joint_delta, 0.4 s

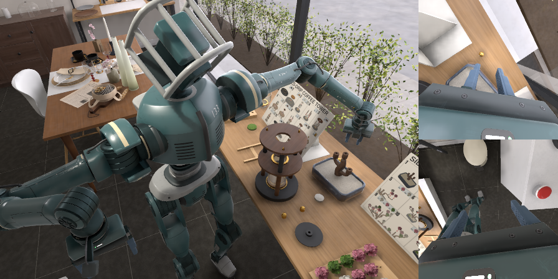R joints 99 95 -73 133 -72 109 48, 268 -369 431, 0 0 -100, -12 -99 0, 97. L joints 51 90 -84 67 -92 61 98, 267 721 171, -12 22 -97, 89 46 0, 36. Torso joints 493. Base. Camera 672 -330 1053, -63 41 -66, 59 80 -7

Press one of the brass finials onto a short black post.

L435441462404569404454500 B500500500
